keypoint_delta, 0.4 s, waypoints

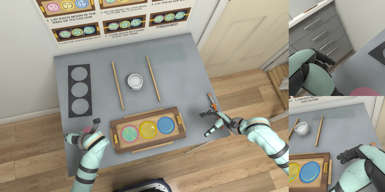R 295 836 206, -74 63 -23, 5 39 92, 81, tips 13 -10 103, 18 89 104, 3 90 105. L -231 939 175, -7 95 30, 100 5 9, 61, tips 13 11 103, 13 -89 104, 5 -37 62. Base. Camera 980, 6 93 36, 100 -6 0

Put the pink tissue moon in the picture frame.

R500500500t500500500i500500500m500500500 L494525514501504489492500487t500500500i500500500m500500500 B500500500
